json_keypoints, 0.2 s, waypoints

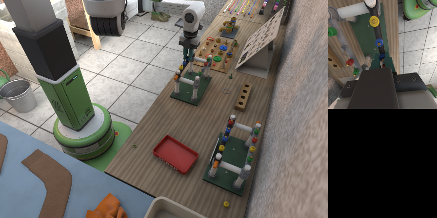R 558 303 176, 0 -1 -100, -100 0 0, 17. Base. Camera 864 -631 837, -29 61 -74, 90 43 1
{"arm": {"points": [558.6, 303.3, 296.2, 576.5, 302.5, 176.2, 539.8, 302.6, 176.3]}, "base": [0.0, 0.0, 0.000]}

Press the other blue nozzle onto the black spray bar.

{"arm": {"points": [558.4, 303.5, 295.9, 568.2, 302.7, 175.9, 548.2, 302.7, 175.9]}, "base": [0.0, -0.1, 0.000]}
